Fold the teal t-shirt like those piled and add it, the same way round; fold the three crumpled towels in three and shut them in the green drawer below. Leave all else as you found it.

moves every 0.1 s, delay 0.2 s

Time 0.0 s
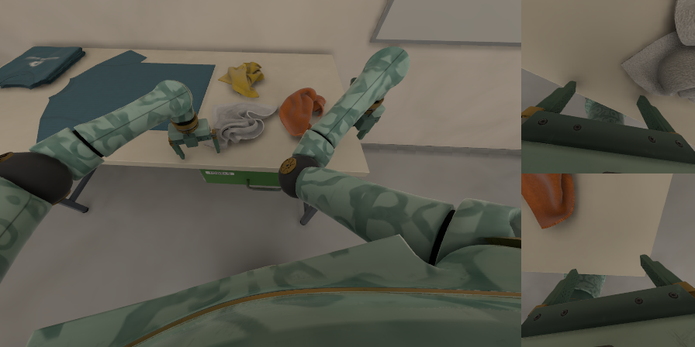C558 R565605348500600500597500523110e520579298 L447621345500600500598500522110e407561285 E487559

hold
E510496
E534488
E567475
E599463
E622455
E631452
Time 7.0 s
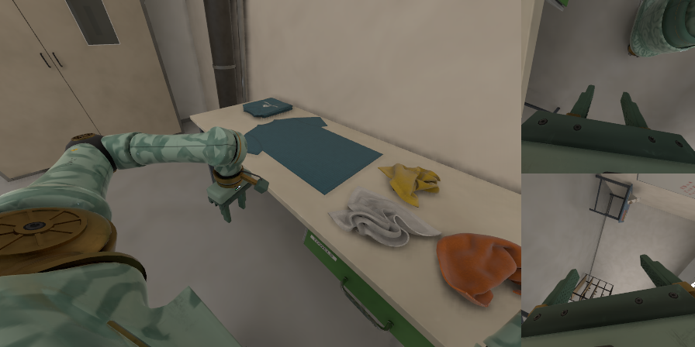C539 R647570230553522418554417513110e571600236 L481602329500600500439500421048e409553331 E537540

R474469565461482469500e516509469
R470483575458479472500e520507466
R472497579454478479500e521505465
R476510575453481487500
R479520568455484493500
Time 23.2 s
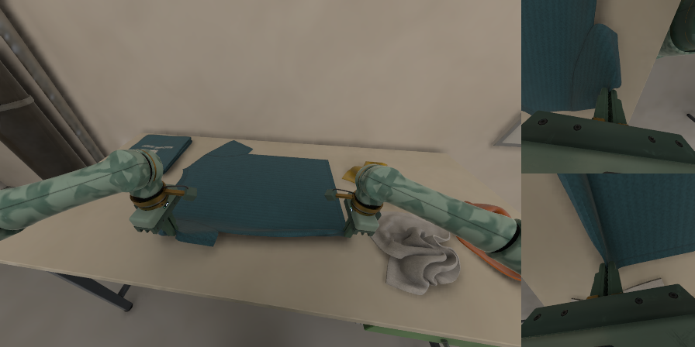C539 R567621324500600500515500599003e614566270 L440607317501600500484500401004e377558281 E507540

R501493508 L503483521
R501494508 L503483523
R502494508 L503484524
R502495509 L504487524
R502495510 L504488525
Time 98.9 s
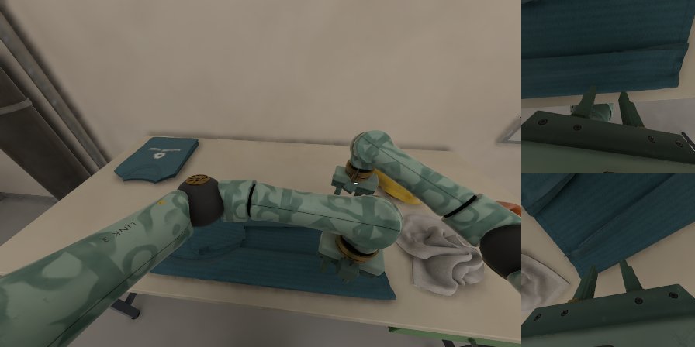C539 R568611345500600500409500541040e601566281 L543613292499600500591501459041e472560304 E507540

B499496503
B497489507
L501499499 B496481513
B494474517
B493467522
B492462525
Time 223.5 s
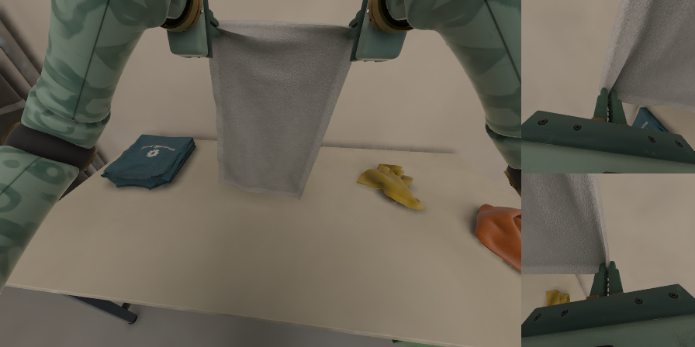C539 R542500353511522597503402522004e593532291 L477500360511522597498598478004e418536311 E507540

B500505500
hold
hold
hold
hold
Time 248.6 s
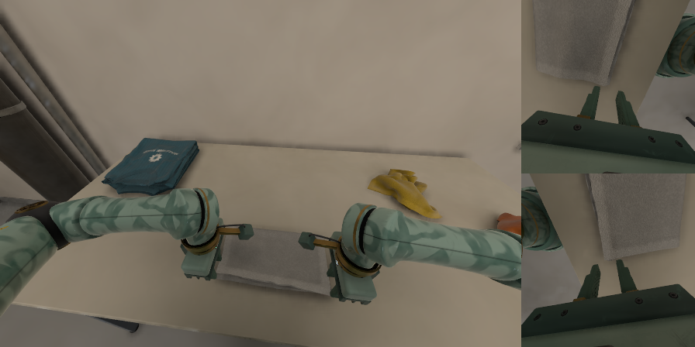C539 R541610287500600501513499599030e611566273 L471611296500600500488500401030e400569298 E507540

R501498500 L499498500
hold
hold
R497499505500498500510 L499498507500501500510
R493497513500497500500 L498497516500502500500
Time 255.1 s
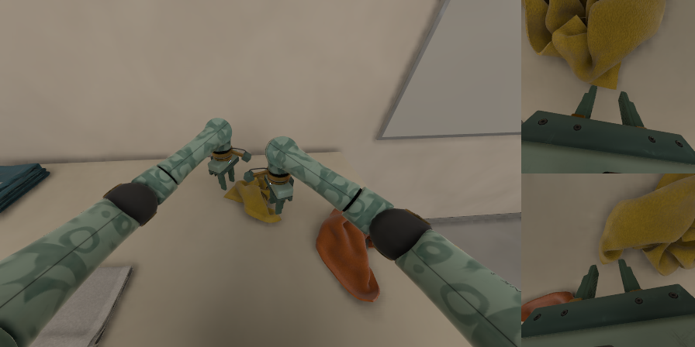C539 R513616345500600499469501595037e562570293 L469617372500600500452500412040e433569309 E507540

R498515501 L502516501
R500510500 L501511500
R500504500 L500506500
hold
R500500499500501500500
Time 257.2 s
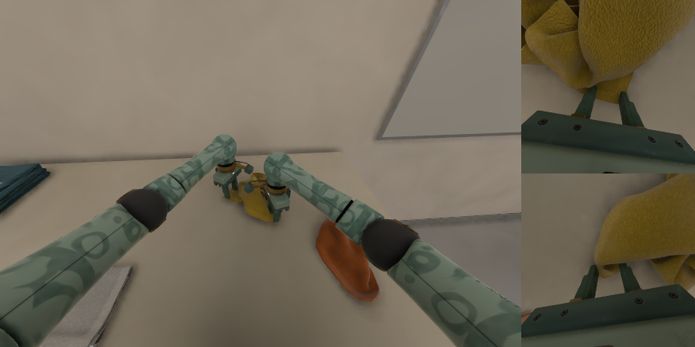C539 R512627346500600500470500595037e559576291 L470629373500600501452501412040e438572308 E507540

R500502500
R500502500
hold
hold
hold
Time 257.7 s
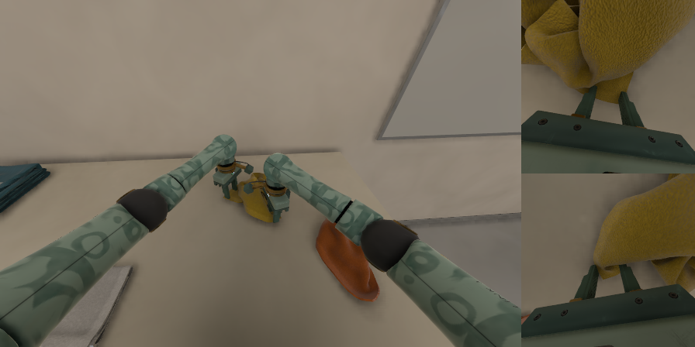C539 R512627346500600500470500595037e558576291 L470629373500600501452501412040e438572308 E507540

R500501500
R500502500
R500503500
hold
R500502500
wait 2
R500502500500500500492 L500503500500500500492
R500503500
L500503500499500500492
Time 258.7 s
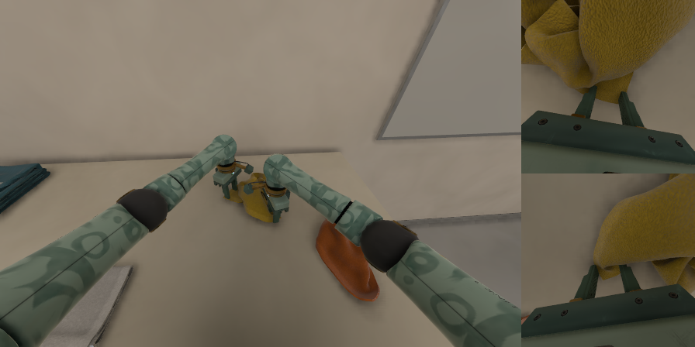C539 R512628346500600500470500595037e558576291 L470629374500600501452501412040e438572308 E507540

R500503500499500500492
L500503500500500500492
R500503500500500500492
L499503499500500500493
R501503499500500500494
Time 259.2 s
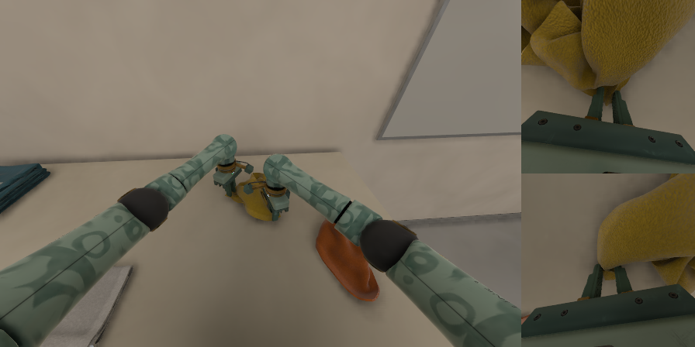C539 R511628346500600500470500595021e558576291 L470629374500600500452500412017e439571308 E507540

L500503500500500501496
R501503500499501500497
L500504499500500500497
R500504500500500499500
L499503500
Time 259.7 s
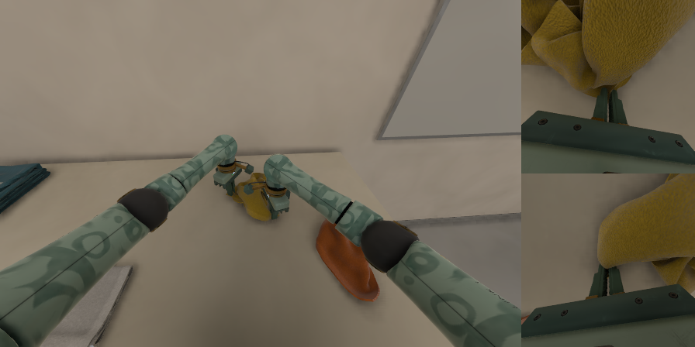C539 R512628346500600500470500595005e558576291 L470629374500600501452500412005e439572308 E507540

R501503500500500500497 L500503500499500500500
hold
L500504499
hold
L500503500
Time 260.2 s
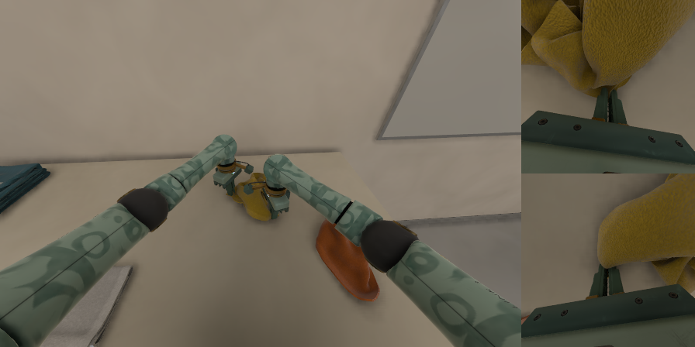C539 R512628347500600500470500595005e558576291 L470629374500600500452500412004e439572308 E507540

hold
hold
hold
L500504499
hold
hold
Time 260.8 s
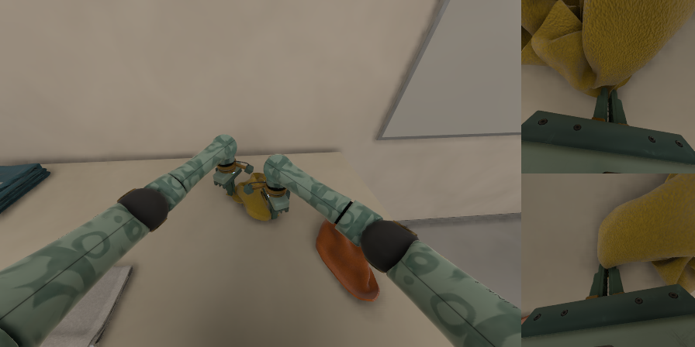C539 R512628347500600500470500595005e558576291 L470629374500600500452500412004e439571308 E507540

R500499500 L500500500
R500495500 L500495500
R501488500 L500488499
R501481499 L500481499
R500475499500502500500 L500474499
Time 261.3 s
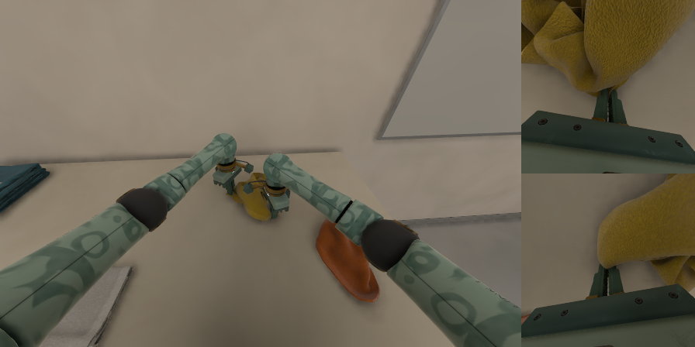C539 R512626346500600500470500595005e559576291 L470628373500600500452500412004e438571308 E507540

R500471500500504500500 L499471499501499500500
R501469501501509500500 L498469498502499499500
R503468501503513500500 L498467497502498498500
R504468500503515500500 L496467495502498498500
R505468500503516500500 L496467494503498499500
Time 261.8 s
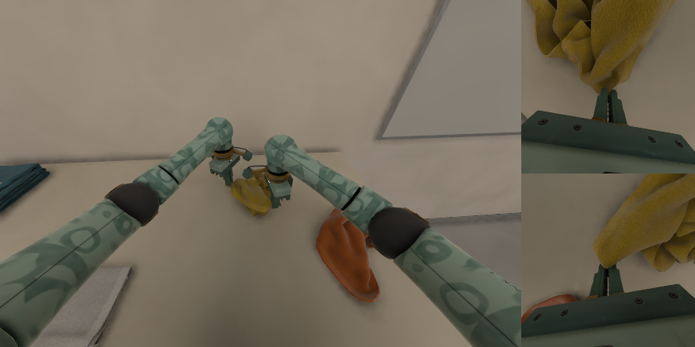C539 R512613346500600501476499597005e561570293 L470615373501600502453503412004e434569309 E507540

R505467501503516500500 L495467493503498499500
R505467501504515500500 L495467493503497498500
R505468502506512500500 L495468493505496497500
R504468502509508499500 L496468494508496497500
R504468502511506498500 L496467494510495496500
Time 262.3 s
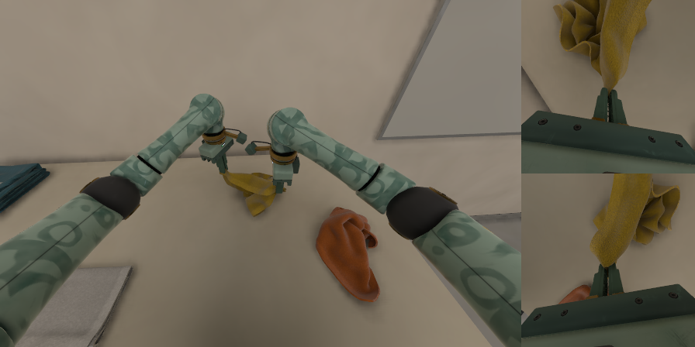C539 R515594347501599510507490599005e567560296 L467595370504599510458510410004e426564309 E507540

R504467502512505498500 L496467494511495495500
R505467502512504498500 L497468494512495495500
R505468502513504498500e506485501 L497467493512494496500
R505468501513504498500 L496467492511494496500
R504468501512504498500 L496468492511495496500
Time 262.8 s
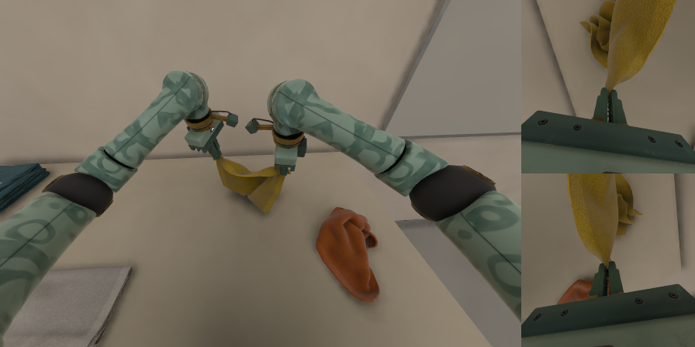C539 R517578348506596528515471595004e572549297 L465579367509596528466530411004e414561308 E507540

R504472501510504498500 L497473493510496497500
R503477501509503498500 L497478494508496497500e492497497
R502483500507502499500 L498483496506497497500
R502488500505502499500 L498488497504498498500
L499493498
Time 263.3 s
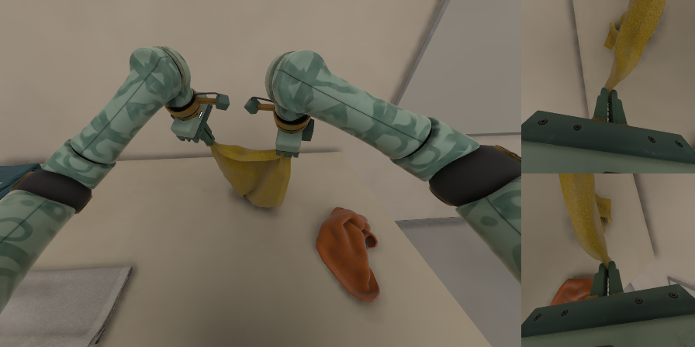C539 R519563349512588547520452585004e575540297 L463564364512588547477548415004e407557306 E507540

R500498500501500500500 L500498499501499500500
hold
L500500499501500500500
L500499499
hold
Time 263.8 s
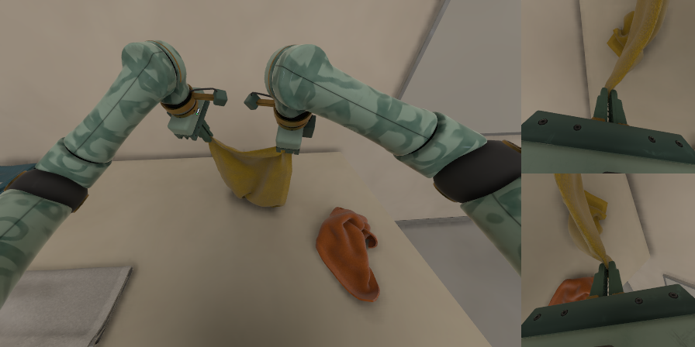C539 R519560349513586550521448583004e575538297 L463560363512586550480552417004e406556305 E507540

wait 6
R500499499
hold
hold
R501494499503500500500 L500494499503500499500
R501487500506499499500 L499487498506499499500
R501478500509498498500 L499479497509498498500
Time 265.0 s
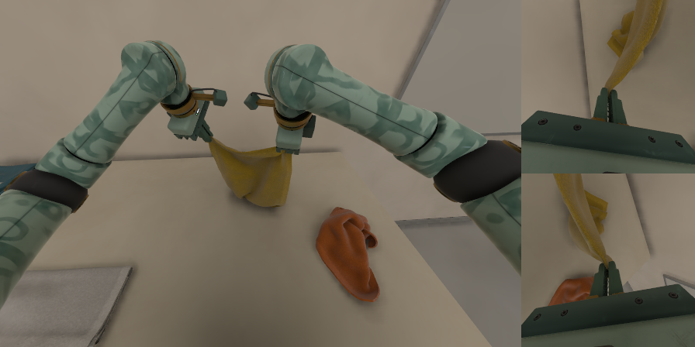C539 R519560349513586550521448583004e575538297 L463560363512586550479552417004e406556305 E507540

R502472500512498498500e503492499 L498472497512498497500
R502467501515498497500e502492499 L498466496515498497500
R502464501516498497500e504490498 L498463496516497497500
R502462501517498497500e504490498 L498462497516497497500
R503462501517497497500e504492498 L498462497516498497500
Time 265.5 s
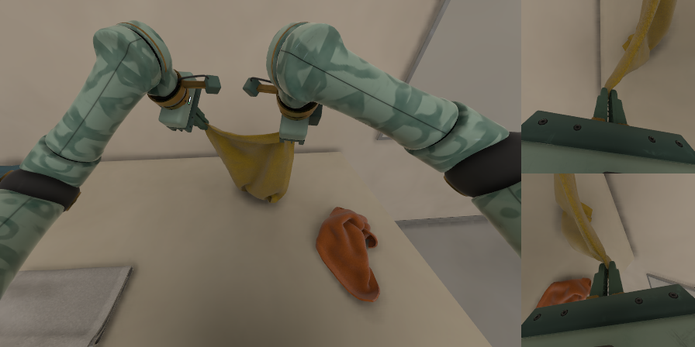C539 R520548350514575565516434573004e577534297 L462548362514574565484567427004e403554305 E507540

R502463502516497497500e501494499 L498463497516498497500
R502462502516498497500e501494499 L498462498516498497500
R501462501515498497500e500494499 L498462498515498497500
R502462501514498498500e500493499 L498462497514498498500e505494503
R502462501513499498500e500493499 L499462497513498498500e507493504
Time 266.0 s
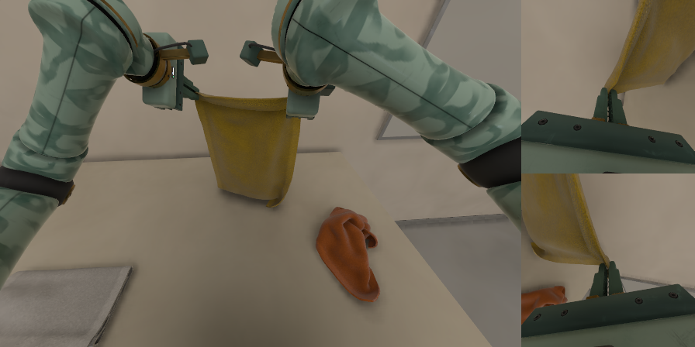C539 R521527351514552584509414551004e579529296 L461528361514551584491586449004e403551305 E507540

R502463501513499498500 L499463498512499498500e507492504
R501465500512499498500 L498465499512499498500e507494504
R501469500511499499500 L498469498511499499500e505494503
R501476500508499499500 L499476498509499499500
R502483500506499499500 L500483499506499499500
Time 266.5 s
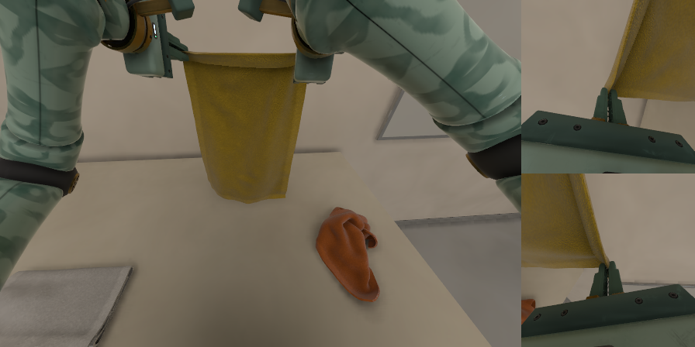C539 R522507351513530594504405530004e578525295 L460508360514530594496595470004e406547307 E507540

R501491499 L499491499
hold
R500499499 L499499499
hold
hold
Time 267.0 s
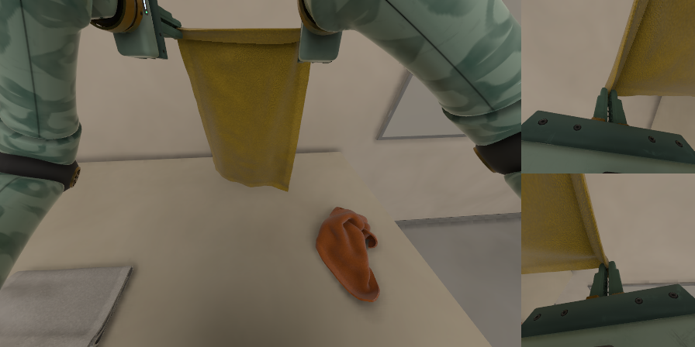C539 R522500351512522597503402522004e578523295 L460501360513522597497598478004e407545308 E507540

hold
hold
hold
hold
hold
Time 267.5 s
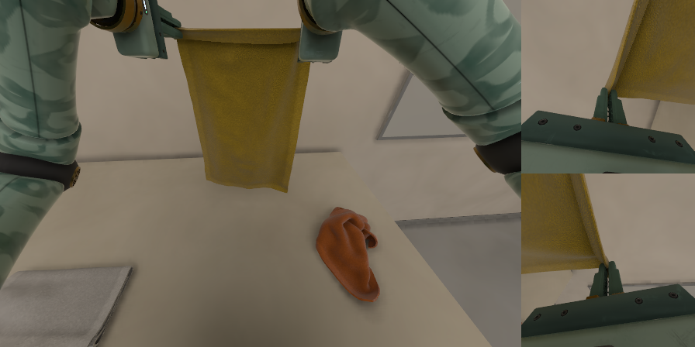C539 R522500351512522597503402522004e579523294 L460501360513522597497598478004e407544308 E507540

hold
hold
hold
hold
hold
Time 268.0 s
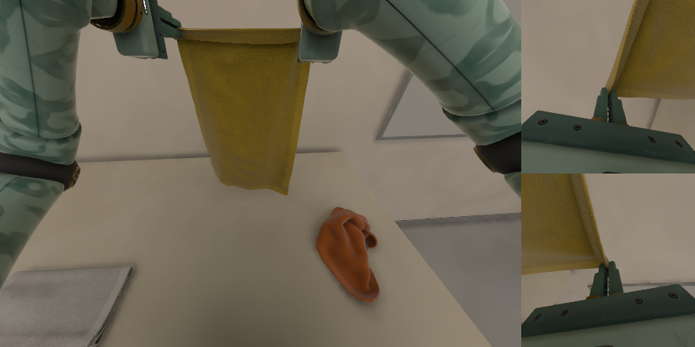C539 R522500351512522597503402522004e579523294 L460501360513522597497598478004e407544308 E507540

hold
hold
hold
hold
hold
